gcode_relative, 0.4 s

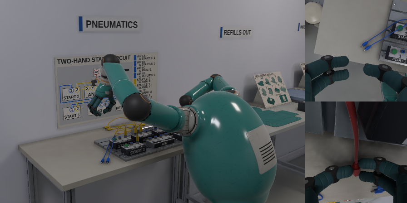R 365 -276 855, 16 -44 -88, 98 14 11, 7, tips 0 -13 129, 12 11 130, -12 11 130. L 346 421 1101, 28 0 -96, 0 -100 0, 21, tips 0 20 130, 12 -19 131, -12 -18 130. Base. Camera -709 1297 1489, 64 -73 -24, -75 -66 2

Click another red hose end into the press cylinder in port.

T1 G91 G1 X-0.1 Y0.3 Z8.0 A0.0 B0.0 C0.0 S0.0
T1 M100 (thumb) 0.0 3.6 -1.9
T1 M100 (index) 0.0 -1.1 -0.4
T1 M100 (middle) 0.0 -1.1 -0.9
T2 G91 G1 X0.0 Y0.0 Z0.0 A0.0 B0.0 C0.0 S21.2
